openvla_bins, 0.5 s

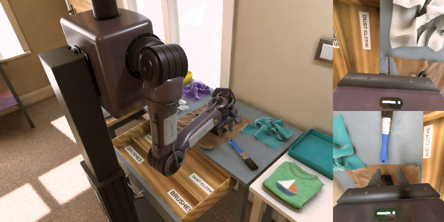R 265 94 1081, 21 73 65, -83 49 -27, 44. L 25 49 1266, 18 75 63, 77 -51 38, 2. Base. Camera 1613, -10 -80 -59

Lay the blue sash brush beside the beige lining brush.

164 164 91 122 136 151 102 128 128 128 128 128 128 6 128 128 128
